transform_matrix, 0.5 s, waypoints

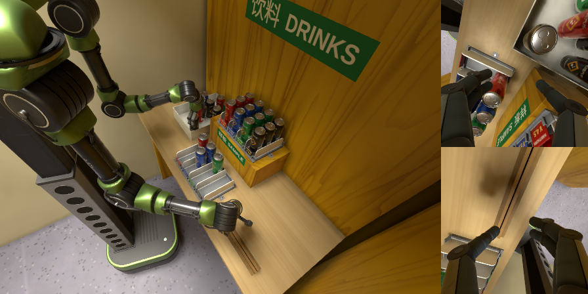R 474 -379 130, 0 0 -100, -71 -70 1, 49, tips 0 -33 145, 12 32 146, -12 33 146. L 473 184 196, -2 -2 -100, 79 62 -2, 73, tips 0 45 146, 12 -45 147, -12 -44 146. Base. Camera 293 -662 1010, 23 60 -77, 96 -29 6
right matrix: 0.705 -0.710 -0.004 0.474 -0.710 -0.705 -0.004 -0.379 0.000 0.006 -1.000 0.130; gripper: 0.049; thumb: 0.000 -0.033 0.145; index: 0.012 0.032 0.146; middle: -0.012 0.033 0.146
left matrix: -0.617 0.787 -0.018 0.473 0.787 0.617 -0.016 0.184 -0.001 -0.024 -1.000 0.196; gripper: 0.073; thumb: 0.000 0.045 0.146; index: 0.012 -0.045 0.147; middle: -0.012 -0.044 0.146
base: 0.000 0.000 0.000

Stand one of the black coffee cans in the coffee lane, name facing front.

right matrix: 0.705 -0.710 -0.004 0.474 -0.710 -0.705 -0.006 -0.379 0.001 0.007 -1.000 0.131; thumb: 0.000 -0.034 0.145; index: 0.012 0.033 0.146
left matrix: -0.328 0.945 -0.006 0.469 0.945 0.328 0.000 0.267 0.002 -0.006 -1.000 0.184; middle: -0.012 -0.045 0.146
